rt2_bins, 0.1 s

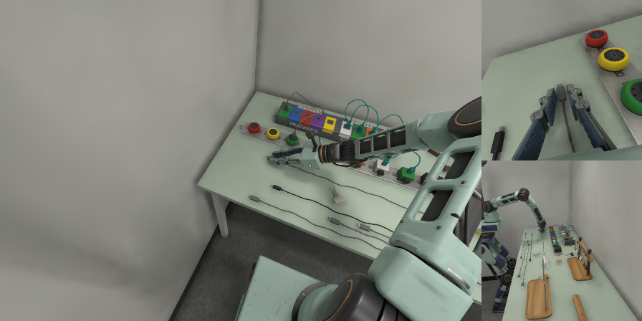R 516 226 24, 3 82 -57, 100 -3 0, 24. Base. Camera -13 163 725, 53 22 -82, 38 -92 0

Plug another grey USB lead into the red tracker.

0 128 128 128 128 128 128 255 128 128 128
